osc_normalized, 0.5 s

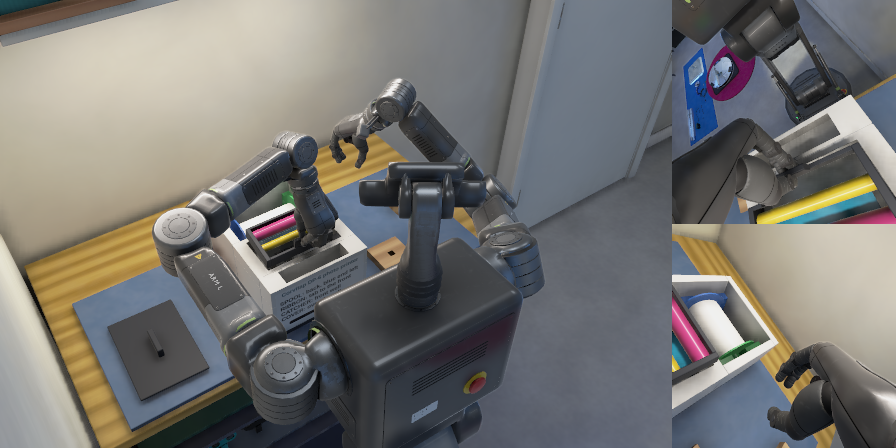R 546 -225 276, 3 -1 -100, 90 43 2, 32, tips 15 23 124, 24 71 126, 7 70 126, -10 40 66, -22 39 60. L 422 -35 218, 35 2 -94, 93 15 35, 3, tips 15 -34 125, 23 -51 126, 6 -54 125, -10 -43 56, -22 -42 51. Base. Camera -500 436 1222, 63 -37 -68, -52 -85 -1

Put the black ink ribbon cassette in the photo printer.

[0.000, 0.000, 0.000, 0.000, 0.000, 0.000, 0.33, 0.000, 0.000, 0.000, 0.000, 0.000, 0.000, 0.000, 0.000, 0.000, 0.000, 0.000, 0.000, 0.000, 0.000, 0.000, -0.022, 0.008, -0.046, 0.047, 0.035, -0.002, 1.00, 0.000, 0.000, 0.000, 0.000, 0.000, 0.000, 0.000, 0.000, 0.000, 0.000, 0.000, 0.000, 0.000, 0.000, 0.000, 0.000, 0.000, 0.000]
